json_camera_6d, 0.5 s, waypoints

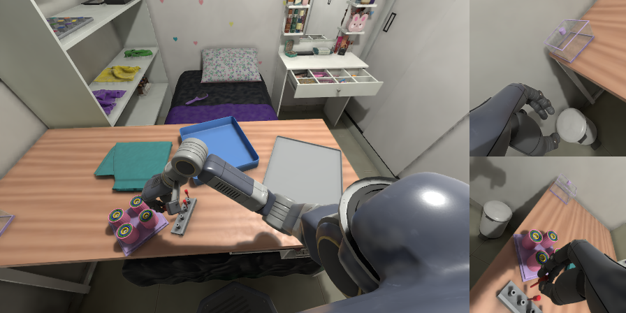R -210 151 551, 0 66 75, -100 2 -1, 1, tips 14 38 124, 25 55 126, 6 54 125, -10 40 59, -21 40 54. L -581 343 361, 0 66 75, 98 14 -13, 29, tips 14 -25 124, 24 -69 125, 6 -69 125, -10 -40 66, -21 -39 60. Base. Head -26 49. Camera 664, 0 -66 -75
{"right": {"position": [-0.210, 0.151, 0.551], "rotation": [0.016, 0.754, -0.657, -1.000, 0.015, -0.007], "gripper": 0.001, "thumb": [0.014, 0.038, 0.124], "index": [0.025, 0.055, 0.126], "middle": [0.006, 0.054, 0.125], "ring": [-0.010, 0.040, 0.059], "little": [-0.021, 0.040, 0.054]}, "left": {"position": [-0.581, 0.343, 0.361], "rotation": [0.191, -0.738, 0.647, 0.982, 0.144, -0.126], "gripper": 0.029, "thumb": [0.014, -0.025, 0.124], "index": [0.024, -0.069, 0.125], "middle": [0.006, -0.069, 0.125], "ring": [-0.010, -0.040, 0.066], "little": [-0.021, -0.039, 0.060]}, "base": [0.000, 0.000, 0.000], "head": [-0.458, 0.849]}

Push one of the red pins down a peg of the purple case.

{"right": {"position": [-0.330, 0.137, 0.550], "rotation": [0.013, 0.747, -0.664, -1.000, 0.013, -0.005], "gripper": 0.001, "thumb": [0.017, 0.049, 0.120], "index": [0.023, 0.046, 0.123], "middle": [0.006, 0.051, 0.123], "ring": [-0.010, 0.041, 0.058], "little": [-0.021, 0.041, 0.051]}, "left": {"position": [-0.581, 0.343, 0.361], "rotation": [0.189, -0.738, 0.648, 0.982, 0.140, -0.127], "gripper": 0.030, "thumb": [0.014, -0.025, 0.124], "index": [0.024, -0.069, 0.125], "middle": [0.006, -0.069, 0.125], "ring": [-0.010, -0.040, 0.066], "little": [-0.021, -0.039, 0.060]}, "base": [0.000, 0.000, 0.001], "head": [-0.448, 0.849]}
